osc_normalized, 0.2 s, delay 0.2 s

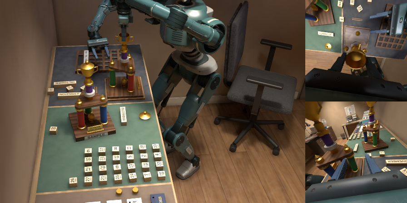R 436 -178 172, 31 91 -27, 95 -32 -1, 54. L 377 -62 331, 0 0 -100, -62 -79 0, 58. Base. Camera 1368 1315 1202, -52 -60 -60, -77 63 4

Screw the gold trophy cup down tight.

[0.000, 0.000, 0.000, 0.000, 0.000, 0.000, 0.01, 0.003, -0.001, 0.000, 0.000, 0.000, 0.028, 0.01, 0.000, 0.000, 0.000]
